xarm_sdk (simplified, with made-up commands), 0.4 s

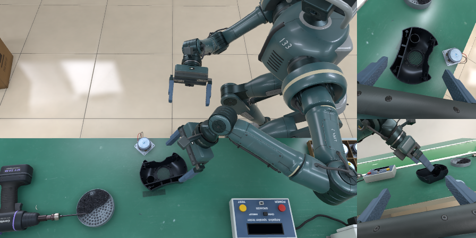R 438 221 117, 8 99 -12, 100 -8 6, 110. L 479 418 91, 54 17 -82, 32 -95 2, 110. Camera 487 722 837, -2 -51 -86, -100 1 1
right.set_servo_cartesian([437.9, 221.3, 117.2, 156.1, -82.2, 109.3])
right.set_gripper_position(850)
left.set_servo_cartesian([478.7, 418.2, 90.8, 178.5, -34.6, 19.8])
left.set_gripper_position(848)

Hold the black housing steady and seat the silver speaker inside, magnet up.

right.set_servo_cartesian([437.8, 221.3, 117.7, 156.0, -82.2, 109.3])
left.set_servo_cartesian([535.5, 368.9, 98.2, 179.2, -30.1, 25.3])
left.set_gripper_position(524)
